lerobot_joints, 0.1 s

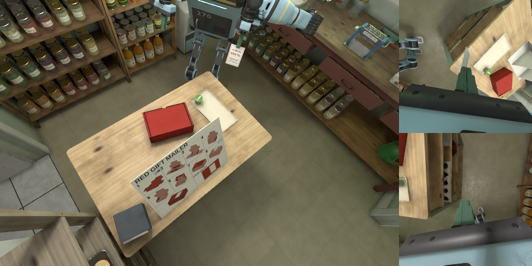R joints 141 56 -88 139 -83 92 -77, 378 -212 195, 33 0 -94, -32 -94 -11, 0. L joints 143 55 -83 134 -77 97 -10, 384 215 237, 33 0 -94, 94 0 33, 0. Torso joints 412. Base. Camera 1261 200 950, -41 -3 -91, -30 95 10
{"right_j1.pos": 141.0, "right_j2.pos": 56.4, "right_j3.pos": -87.6, "right_j4.pos": 139.1, "right_j5.pos": -82.8, "right_j6.pos": 92.4, "right_j7.pos": -77.3, "right_grip.pos": 0, "left_j1.pos": 143.2, "left_j2.pos": 55.2, "left_j3.pos": -82.6, "left_j4.pos": 134.0, "left_j5.pos": -77.4, "left_j6.pos": 96.8, "left_j7.pos": -10.1, "left_grip.pos": 0, "t1.pos": 412.2, "forward.pos": 0.0, "left.pos": 0.0, "turn_left.pos": 0.0}

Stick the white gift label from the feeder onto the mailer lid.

{"right_j1.pos": 141.0, "right_j2.pos": 56.6, "right_j3.pos": -87.6, "right_j4.pos": 139.1, "right_j5.pos": -82.9, "right_j6.pos": 92.3, "right_j7.pos": -77.5, "right_grip.pos": 0, "left_j1.pos": 143.2, "left_j2.pos": 55.0, "left_j3.pos": -82.7, "left_j4.pos": 133.9, "left_j5.pos": -77.4, "left_j6.pos": 96.9, "left_j7.pos": -10.0, "left_grip.pos": 0, "t1.pos": 412.2, "forward.pos": 10.3, "left.pos": -16.2, "turn_left.pos": 1.3}
